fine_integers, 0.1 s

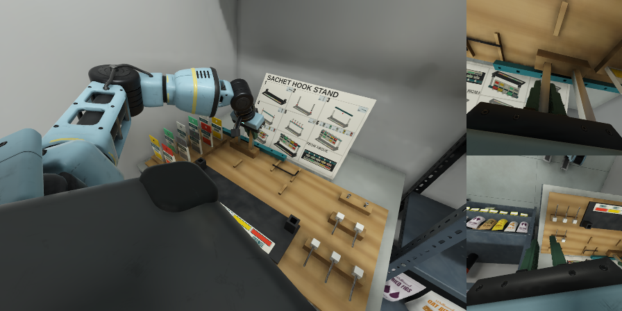R 413 -75 1144, 15 9 -98, -52 85 0, 22. L 562 483 970, 41 9 -91, -20 98 0, 16. Base. Head 51 41. Camera 131 66 1386, 47 58 -66, 78 -63 0
41331,-7547,114350,-8058,28603,648,2227,56218,48314,97002,-2659,26930,643,1558,0,0,0,8951,7235

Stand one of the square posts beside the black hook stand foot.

41329,-7559,114352,-8056,28602,648,2227,56217,48314,98202,-2661,26920,647,43,-20,-3,3,8937,7236
